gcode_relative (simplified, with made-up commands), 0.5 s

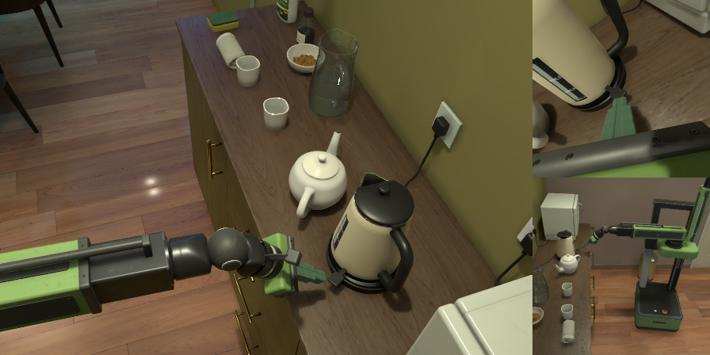R 129 -806 925, 7 -73 -68, -98 8 -19, 0. Camera -358 -583 1858, 63 -13 -77, -15 -99 4

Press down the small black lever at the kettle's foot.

G91 G1 X5.6 Y-36.8 Z-14.4 A4.5 B0.5 C0.0 S0.0
